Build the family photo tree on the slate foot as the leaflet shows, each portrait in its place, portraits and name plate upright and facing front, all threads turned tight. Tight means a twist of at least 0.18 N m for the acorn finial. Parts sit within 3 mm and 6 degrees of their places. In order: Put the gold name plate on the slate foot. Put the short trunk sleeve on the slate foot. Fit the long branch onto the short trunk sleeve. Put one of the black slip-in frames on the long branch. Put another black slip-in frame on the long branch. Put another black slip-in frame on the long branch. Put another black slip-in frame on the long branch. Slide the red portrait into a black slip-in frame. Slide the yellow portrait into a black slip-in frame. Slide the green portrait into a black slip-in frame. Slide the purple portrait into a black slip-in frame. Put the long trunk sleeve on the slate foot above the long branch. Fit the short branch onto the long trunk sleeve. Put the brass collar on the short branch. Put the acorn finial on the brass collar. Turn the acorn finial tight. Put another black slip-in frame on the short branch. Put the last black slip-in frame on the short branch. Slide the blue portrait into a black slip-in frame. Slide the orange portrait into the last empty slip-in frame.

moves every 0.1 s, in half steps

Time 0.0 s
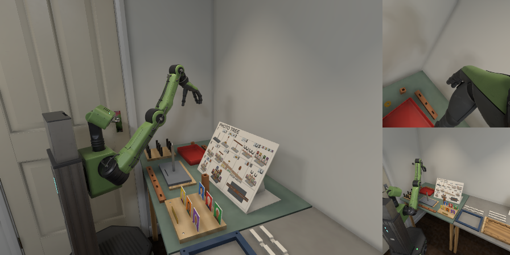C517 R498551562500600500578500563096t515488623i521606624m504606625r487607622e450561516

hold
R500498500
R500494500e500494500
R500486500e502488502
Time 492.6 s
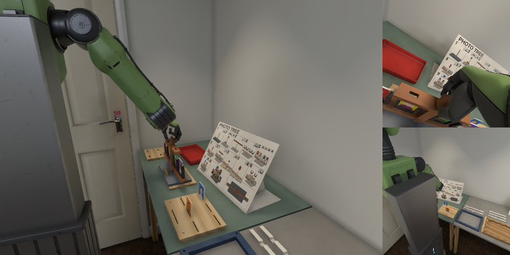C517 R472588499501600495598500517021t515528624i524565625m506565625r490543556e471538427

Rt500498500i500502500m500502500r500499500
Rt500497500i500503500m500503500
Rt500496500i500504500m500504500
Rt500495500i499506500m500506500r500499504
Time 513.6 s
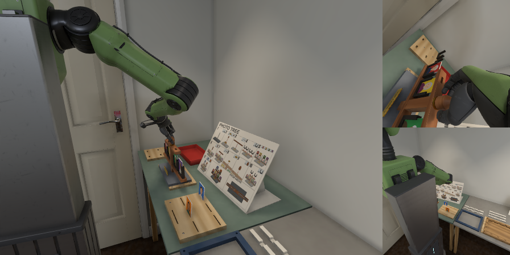C517 R472588499542590510478500597036t515521624i524572626m507572625r490540566e493516413

R502502493500404497500
R503502494499408501500
R504502496500420500500
R506500494506434497500
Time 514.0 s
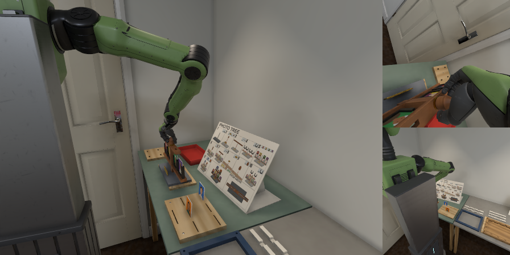C517 R471588499529589535422500563036t515521624i524572626m507572625r490540566e503494422

R503500494509452495500
R502498496509468495500
R501500499506484497500
R500500500
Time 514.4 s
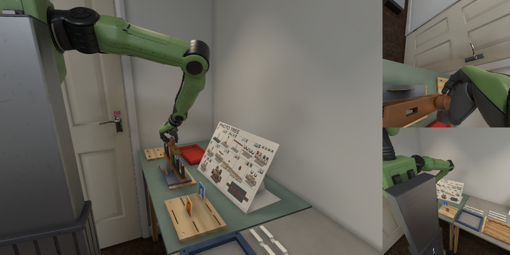C517 R472588499521586547408500540036t515521624i524572626m507572625r490540566e503492423

hold
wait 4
R500500500
hold
hold
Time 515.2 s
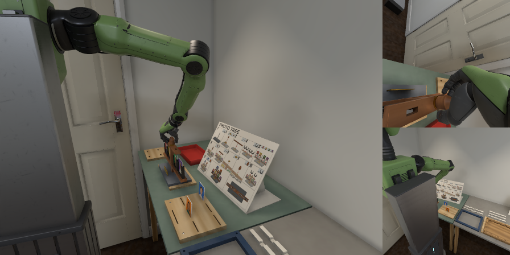C517 R472588499520586547408500540036t515521624i524572626m507572625r490540566e503492423

R500500500496508501500t500504500i500494500m500495500
R500500500493514504500
R500498500494510503500t500504500i500494500m500495500
Rt500503500i500494500m500495500
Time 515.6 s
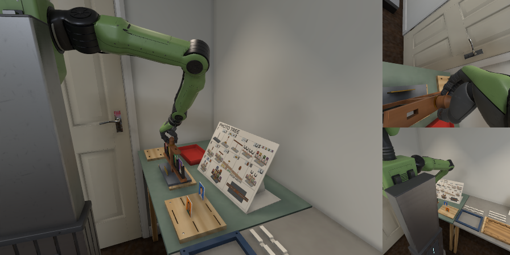C517 R472588499522588542411500546027t515525624i524566626m507568625r490540566e503491424

Rt500503500i500494500m499500500
R500500500500504500500t500503501i499499500
R500500500496520501500t500502500i499497499m500497499
R500500503493538504500t501508498i499493498m500494499r500501498
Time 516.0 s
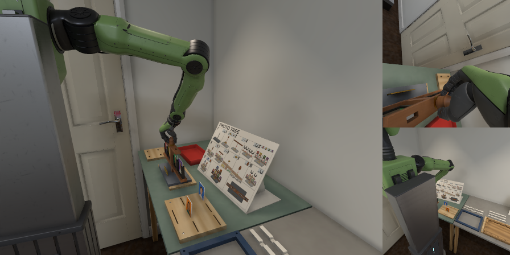C517 R472588499525589538416500555023t515527625i524565626m506567625r490540566e503492424

R497500506496558504500t501511497i499491498m500493498r500500497
R497498506499572501500t501511497m500493498r500500497
R497496503500580500500t501510497m500495498r500500497
R498498504501582499500r500500497
